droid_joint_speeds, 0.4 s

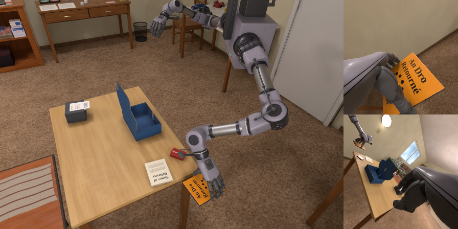R joints 20 68 113 114 -64 -44, 492 -332 1107, 29 35 -89, 34 83 44, 30, tips 15 24 125, 22 69 126, 5 69 125, -13 70 121, -33 70 109. L joints -30 71 104 38 -95 140, 269 660 828, -1 3 -100, 50 -86 -3, 96, tips 15 21 118, 27 -114 118, 5 -114 122, -17 -114 118, -41 -106 101. Torso joints 422. Base. Camera 438 1230 1702, -3 -77 -64, -100 2 2

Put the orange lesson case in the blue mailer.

[-0.01, 0.01, 0.00, 0.01, 0.01, 0.00, 0.69, 0.000, 0.000, 0.000, 0.000, 0.000, 0.000, 0.000, 0.000, 0.000, 0.000, 0.000, 0.000, 0.000, 0.000, 0.000, -0.03, 0.03, 0.01, 0.02, 0.02, 0.02, 0.00, -0.002, 0.002, 0.000, 0.003, 0.000, 0.000, 0.000, 0.000, 0.000, 0.000, 0.000, 0.000, 0.000, 0.000, 0.000, 0.000, 0.081, -0.139, 0.374]
